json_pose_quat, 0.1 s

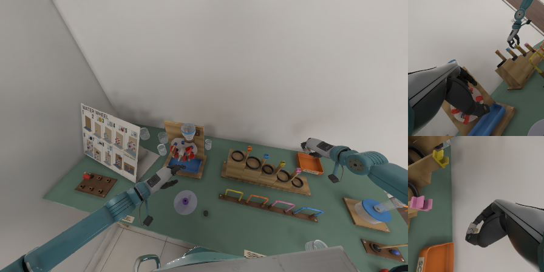R 469 -537 936, 42 -33 -85, 85 46 24, 13, tips 15 26 125, 16 65 126, 7 44 63. L 412 65 923, 46 -54 -71, -46 54 -71, 37, tips 15 -11 125, 15 -82 125, 7 -44 74. Base. Head -6 46. Camera 123 -8 1446, 69 -7 -72, -10 -99 0
{"right": {"position": [0.469, -0.537, 0.936], "rotation": [0.277, 0.516, 0.810, -0.029], "gripper": 0.013, "thumb": [0.015, 0.026, 0.125], "index": [0.016, 0.065, 0.126], "middle": [0.007, 0.044, 0.063]}, "left": {"position": [0.412, 0.065, 0.923], "rotation": [0.131, -0.317, 0.868, -0.360], "gripper": 0.037, "thumb": [0.015, -0.011, 0.125], "index": [0.015, -0.082, 0.125], "middle": [0.007, -0.044, 0.074]}, "base": [0.000, 0.000, 0.000], "head": [-0.104, 0.803]}

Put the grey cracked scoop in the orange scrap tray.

{"right": {"position": [0.472, -0.578, 0.899], "rotation": [0.278, 0.539, 0.789, -0.097], "gripper": 0.000, "thumb": [0.016, 0.043, 0.120], "index": [0.018, 0.047, 0.121], "middle": [0.007, 0.045, 0.063]}}
